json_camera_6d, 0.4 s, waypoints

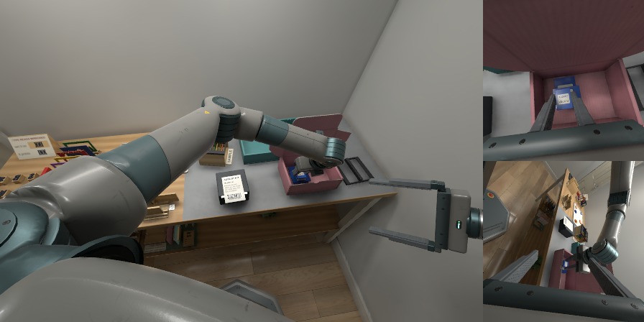R 361 124 532, -72 -3 70, -10 -98 -15, 128. L 249 45 823, -6 27 96, 99 -11 9, 39. Base. Head 21 51. Camera 734, 0 -62 -78
{"right": {"position": [0.361, 0.124, 0.532], "rotation": [-0.689, 0.175, -0.703, -0.098, -0.984, -0.149], "gripper": 0.128}, "left": {"position": [0.249, 0.045, 0.823], "rotation": [-0.133, -0.955, 0.263, 0.989, -0.113, 0.091], "gripper": 0.039}, "base": [0.000, 0.000, 0.000], "head": [0.369, 0.896]}

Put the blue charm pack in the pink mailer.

{"right": {"position": [0.361, 0.124, 0.531], "rotation": [-0.690, 0.175, -0.703, -0.098, -0.984, -0.149], "gripper": 0.128}, "left": {"position": [0.247, 0.056, 0.842], "rotation": [-0.125, -0.957, 0.263, 0.991, -0.106, 0.086], "gripper": 0.054}, "base": [0.000, 0.000, 0.000], "head": [0.367, 0.896]}
